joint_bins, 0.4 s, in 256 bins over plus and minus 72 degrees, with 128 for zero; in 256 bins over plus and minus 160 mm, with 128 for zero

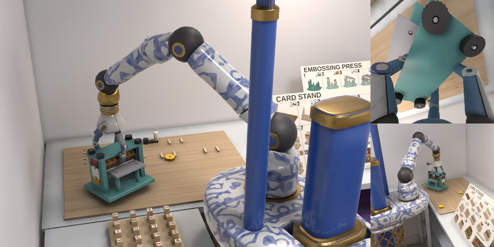R joints -37 44 -6 81 5 54 16, 520 304 143, 1 0 -100, 97 25 1, 59, tips 0 -51 147, 20 21 145, -23 22 146. Torso joints 577. Base. Camera -883 790 935, 80 -43 -43, -48 -88 -1

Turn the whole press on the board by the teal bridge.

126 128 123 129 133 128 148 79 128 128 128 128 128 128 128 128 128 128 128 128 128
